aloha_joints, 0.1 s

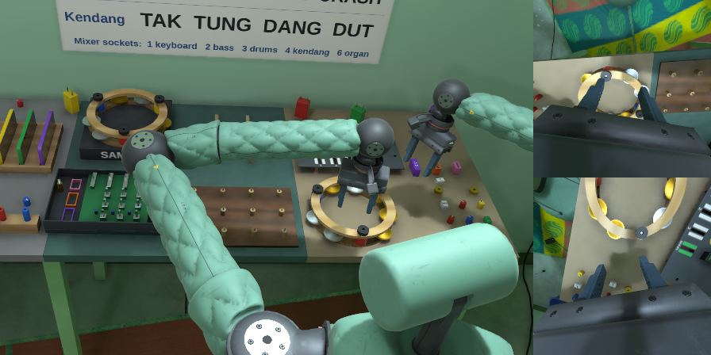R joints 106 38 -98 98 -66 86 105, 767 -105 151, -14 15 -98, 72 69 0, 60. L joints 93 39 -78 125 100 -100 -100, 582 63 151, 0 0 -100, 12 99 0, 60. Torso joints 516. Base. Camera -487 271 1166, 74 1 -67, 10 -99 10
[1.627, 0.674, -1.360, 2.180, 1.741, -1.745, -1.737, 0.54, 1.851, 0.666, -1.718, 1.719, -1.154, 1.503, 1.837, 0.54, 0.516, 0.000, 0.000, 0.000]

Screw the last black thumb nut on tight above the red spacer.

done
